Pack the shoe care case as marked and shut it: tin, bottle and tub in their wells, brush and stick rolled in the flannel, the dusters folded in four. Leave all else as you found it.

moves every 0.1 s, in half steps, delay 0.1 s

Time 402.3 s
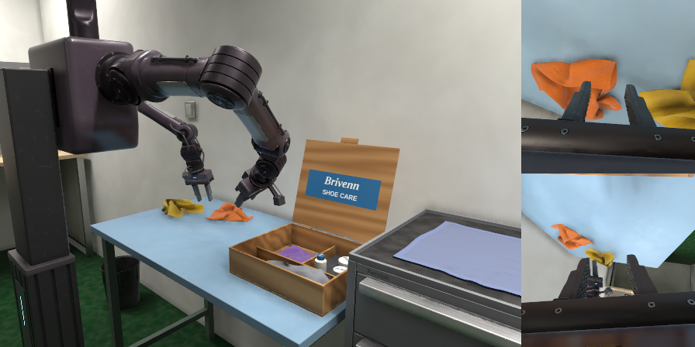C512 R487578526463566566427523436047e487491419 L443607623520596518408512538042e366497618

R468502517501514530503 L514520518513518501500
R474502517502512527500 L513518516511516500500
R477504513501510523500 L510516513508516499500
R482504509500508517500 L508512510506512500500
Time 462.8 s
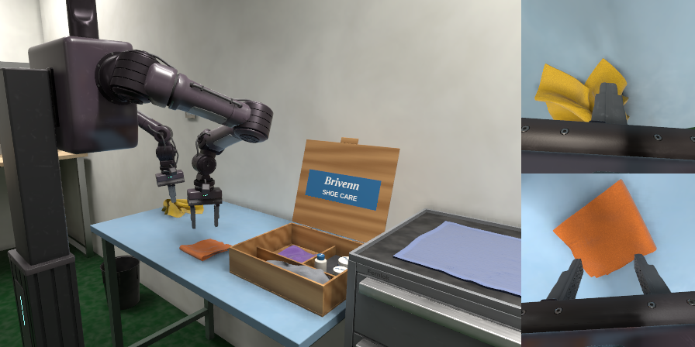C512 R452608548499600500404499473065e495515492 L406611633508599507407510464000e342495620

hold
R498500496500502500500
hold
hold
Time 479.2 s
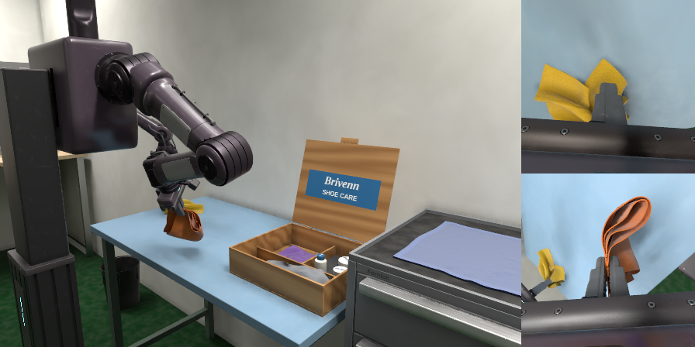C512 R439589535512582556484557419005e483527432 L406611633508599508407510464000e342495620

R518478508494494502500
R519482505494494502500
R525484503493494503500
R530482505492494501500e516512539
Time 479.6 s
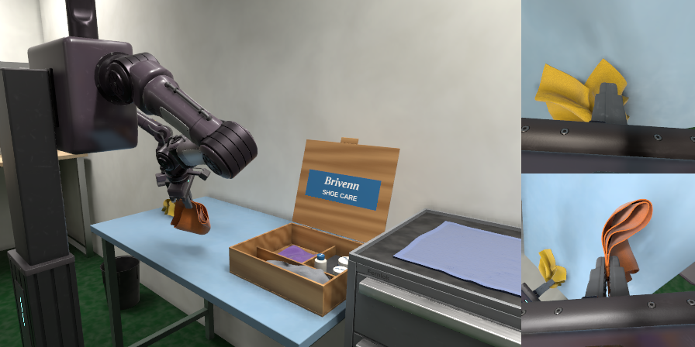C512 R444585537509584554487554417005e484525432 L406611633508599508407510464000e342495620

R535480505492496501500e523506547
R540478508490494502500e521504546
R553474509487490501500
R562468509489488500500
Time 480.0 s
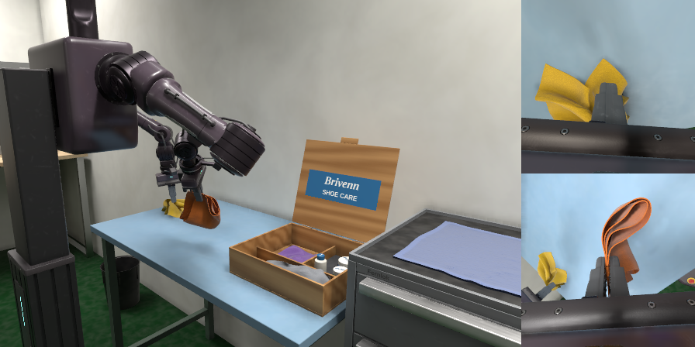C512 R454579540505588548491548413005e489525442 L406611633508599508407510464000e342495620

R567468505492488501500
R570470502496486502500
R572470497498486501500
R572474492497488499500
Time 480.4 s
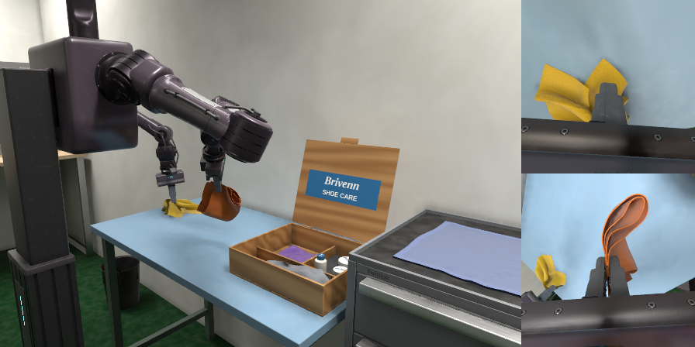C512 R470572541500590545500545410005e493517440 L406611633508599507407510464000e342495620

R572478492497488499500
R574482491498486501500
R576486491498486501500
R575492487499488498500
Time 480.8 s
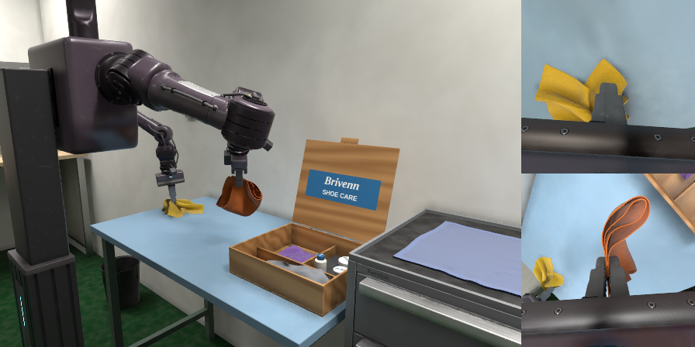C512 R485568540496590543507543410005e494512437 L406611633508599508407510464000e342495620

R574498485499492498500
R576500484500492500500
R575500483500492500500
R574502481500492500500
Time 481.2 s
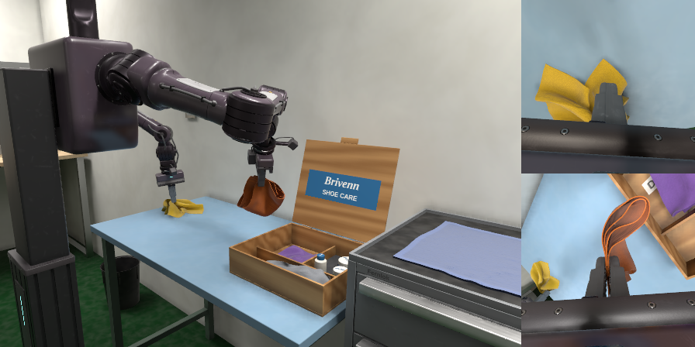C512 R504568536492590542515543411005e494508435 L407611632508599508407510464000e342495620

R573504479499492498500
R572506481499492498500
R571510489500490500500e515500531
R562524494502490499500e515500533
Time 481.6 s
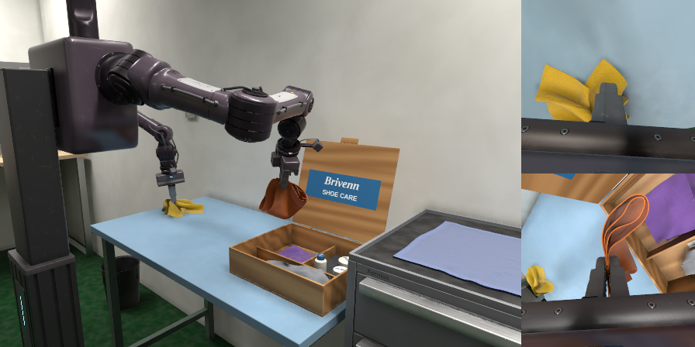C512 R521570533489590541521543412005e496508438 L407611632508599508407510464000e342495620

R541548501502492499500
R520566503502494499500
R510564503
R504552500
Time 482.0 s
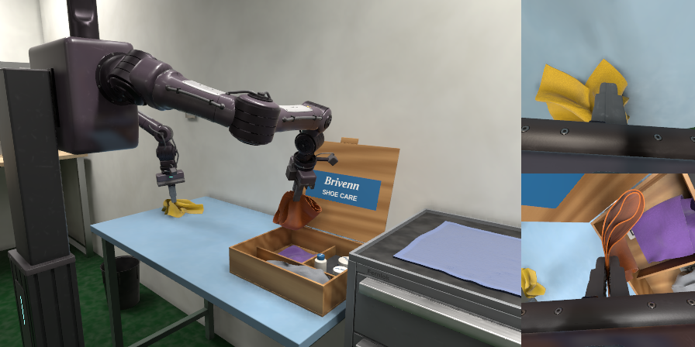C512 R528581533487590542525544414005e496510442 L407611633508599508407510464000e342495620

R500538500502498499500
R497522499
R498508501
hold
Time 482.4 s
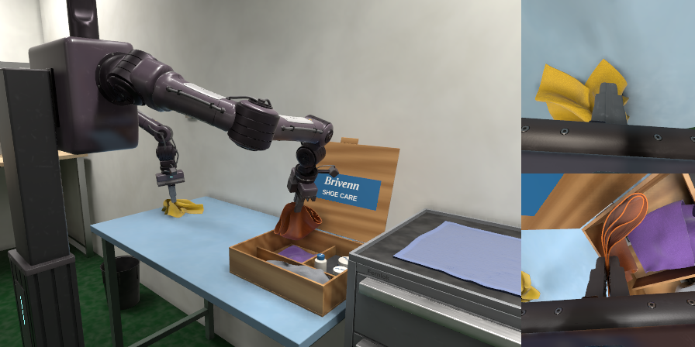C512 R529589534487589543526545414005e496513444 L407611632508599508407510464000e342495620

R497498499
hold
hold
hold
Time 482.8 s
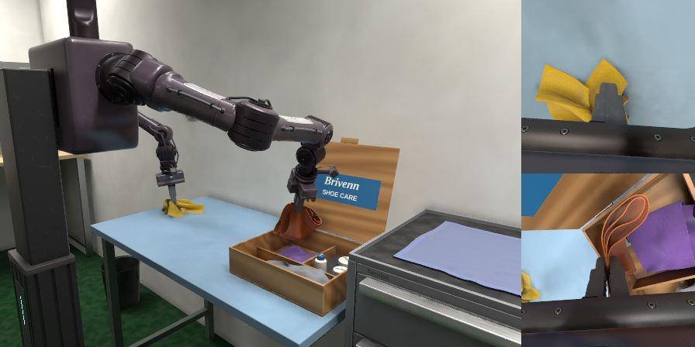C512 R529589534487589543526545414005e496513444 L407611633508599508407510464000e342495620

R496496500
hold
hold
hold
R500506496
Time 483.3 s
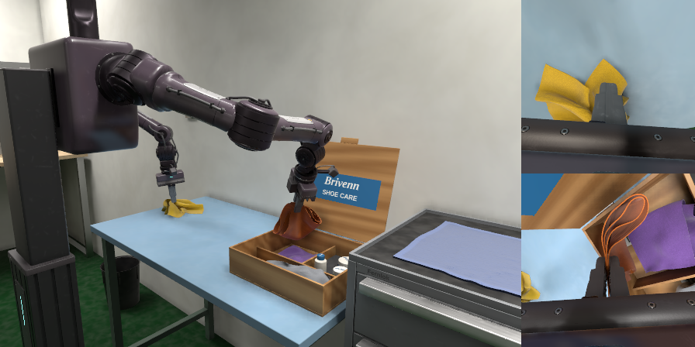C512 R528589534487589543526545414005e496513444 L407611632508599508407510464000e342495620

R503512492
R504520490
R506526489502498499500
R508528488504498500500
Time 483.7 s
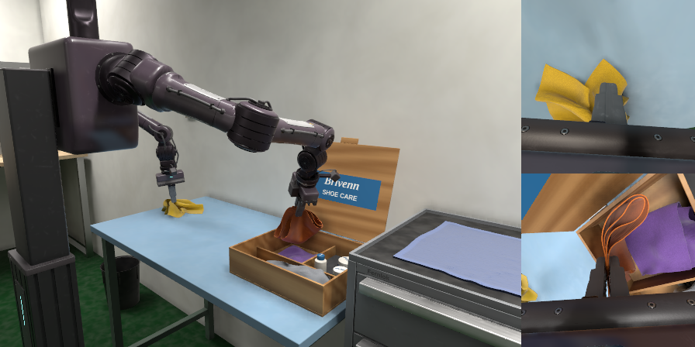C512 R530593532487589543526545415005e496515444 L407611632508599508407510464000e342495620

R508530484
R508532482502500499500
R506532483504498500500
R503528481
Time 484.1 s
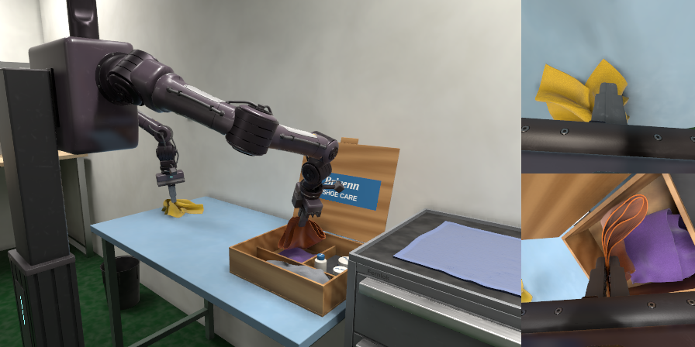C512 R532600529486588545526547416005e495516444 L407611632508599508407510464000e342495620

R499528477504500500500
R497528476506500500500
R494526474505500502500
R494526474505500502500
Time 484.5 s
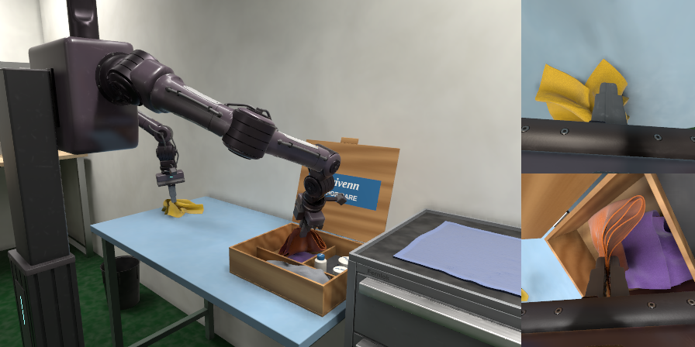C512 R532607524485586548526550418005e494517442 L407611632508599508407510464000e342495620

R493528477507500501500
R489526479
R488524477504500500500
R487522479507500501500
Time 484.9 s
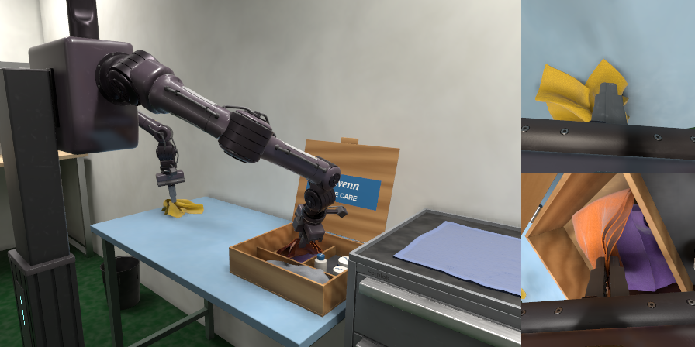C512 R531613519484584551525554420005e492519440 L407611632508599508407510464000e342495620

R488518481
R490512487503500501500
R492508490503500501500
R493504494
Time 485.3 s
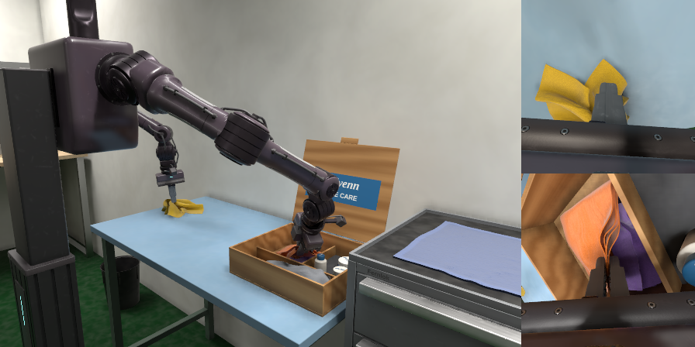C512 R529617515483582555524557422005e490520437 L407611632508599508407510464000e342495620

hold
hold
R497500497500500500524
R498500494
R497496499
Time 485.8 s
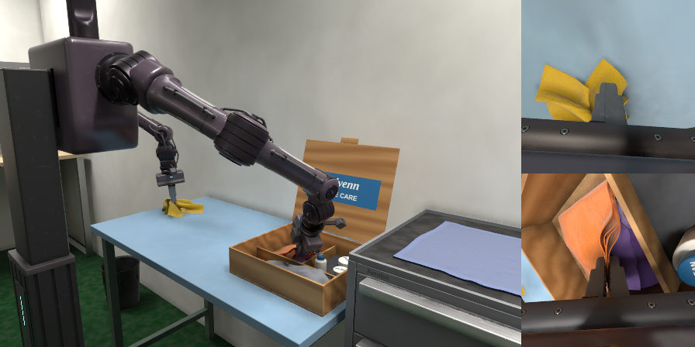C512 R529618515483582555524557422010e490520437 L407611632508599508407510464000e342495620

R495492504
R495490509
R494492507
R495494504
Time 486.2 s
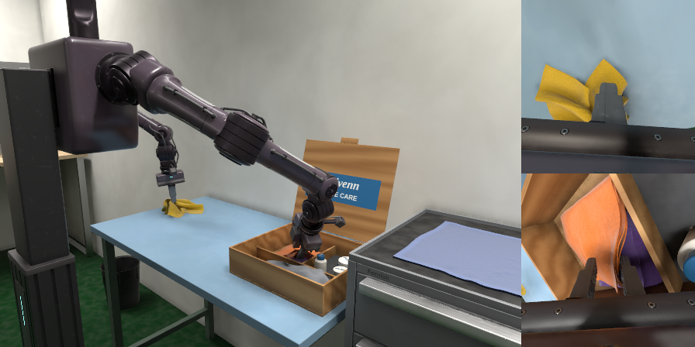C512 R528616516483582555524557422029e490520437 L407611632508599508407510464000e342495620

hold
hold
R501490493
R507480484
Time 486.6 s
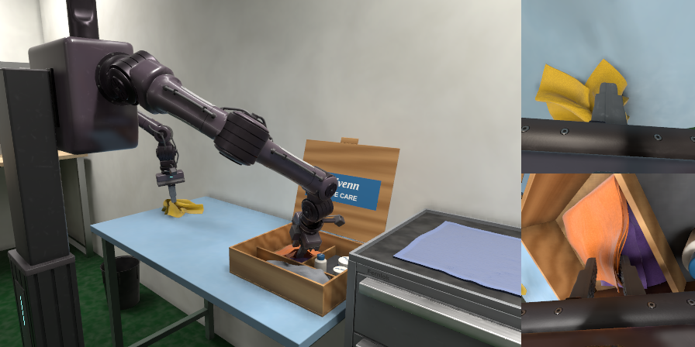C512 R529616516483582555524557422029e490519436 L407611632508599508407510464000e342495620

R509468475
R506460472
R499450472497502499500
R490446476492506497500
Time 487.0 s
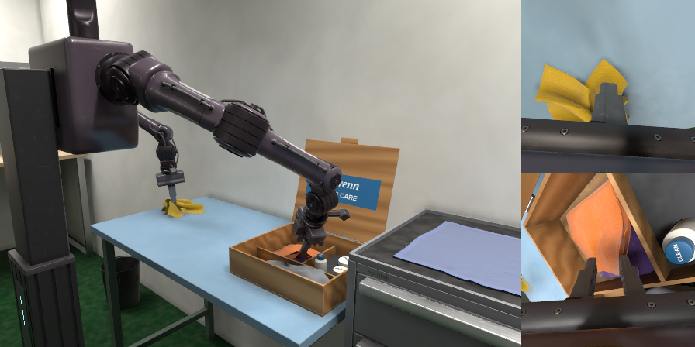C512 R530609511483582554524557421029e490515433 L407611632508599508407510464000e342495620

R482446477488512496500
R475446480486516497500
R469448482484518498500
R465450484483516496500
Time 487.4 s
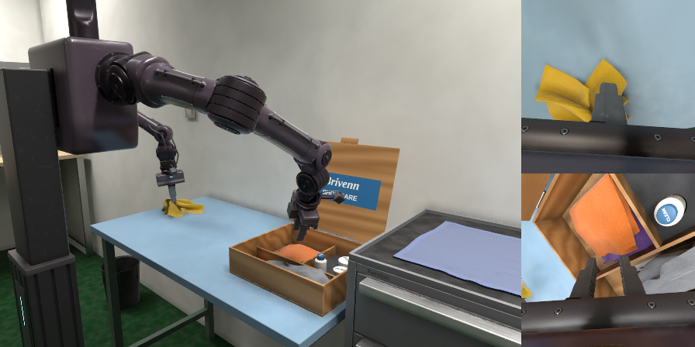C512 R526596505491588546516547413029e488499422 L407611632508599508407510464000e342495620

R467458488486514497500
R469466493488512498500
R472474496493508499500
R481482497496504500500
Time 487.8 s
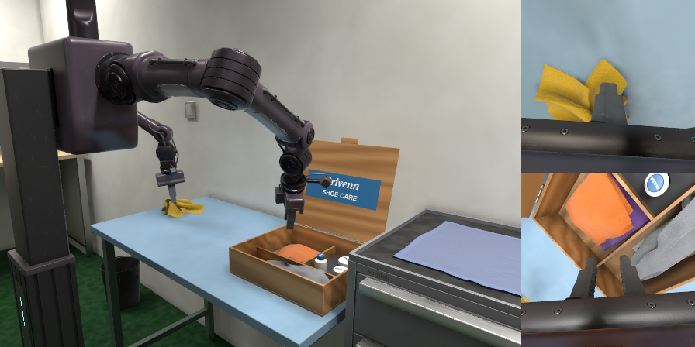C512 R519588504497592539508539408029e487490419 L407611632508599508407510464000e342495620

R488492496
hold
R497498499500500500500
hold
L497500499
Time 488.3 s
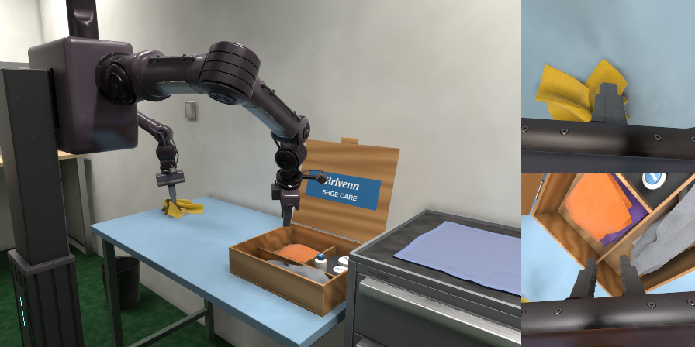C512 R518587504497593538507538408029e486489419 L407611632508599508407510464000e342495620

L498510501
L500522504497500503500
L500536506496500506500
L500546511494498507500
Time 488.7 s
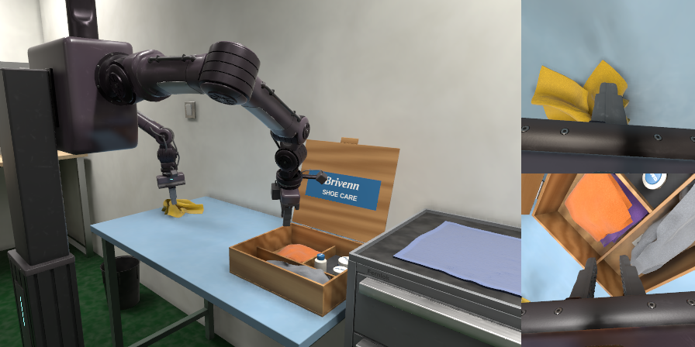C512 R518587504497593538507538408029e486489419 L407616633505600506407507464000e346498620

L500552511491498506500
L500550511493500505500
L499536507495500504500
L500520504497500503500
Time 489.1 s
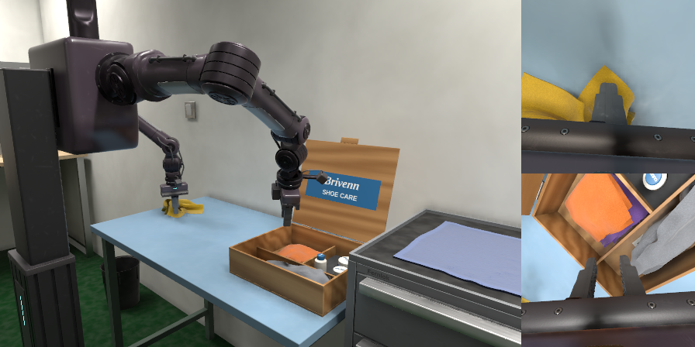C512 R518587504497593538507538408029e486489419 L407626636501600500407501463000e355505618

L499508503
hold
hold
hold
hold
